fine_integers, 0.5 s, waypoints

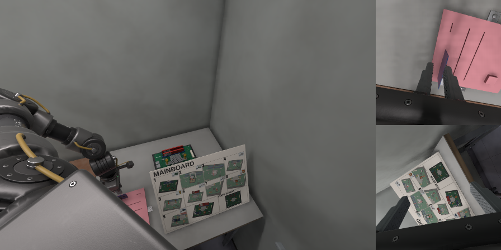R 327 -128 980, 67 54 -51, -51 -16 -84, 110. L 225 503 891, 0 0 -100, -60 -80 0, 20. Base. Head 34 43. Camera 118 46 1625, 60 41 -69, 57 -82 0
32676,-12778,97988,-18245,11081,-4208,11000,22506,50328,89130,-29817,9887,-40,1971,0,0,0,6016,7584

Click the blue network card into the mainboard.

32710,-12746,97977,-18250,11088,-4210,11000,20012,50449,87430,-29854,9898,-34,1971,11,11,-3,6013,7584
